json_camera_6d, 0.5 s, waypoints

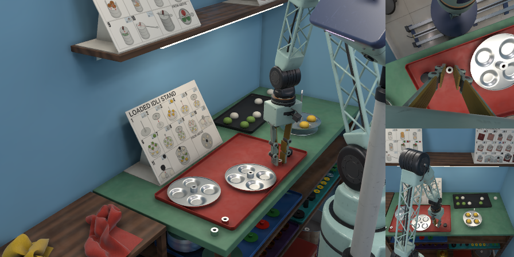R 341 116 1731, 2 90 43, -89 21 -40, 28. Camera 1715, -2 -90 -43
{"arm": {"position": [0.341, 0.116, 1.731], "rotation": [0.450, 0.375, -0.811, -0.893, 0.212, -0.397], "gripper": 0.028}}

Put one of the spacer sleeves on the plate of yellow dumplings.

{"arm": {"position": [0.341, 0.116, 1.731], "rotation": [0.450, 0.375, -0.811, -0.893, 0.212, -0.397], "gripper": 0.000}}
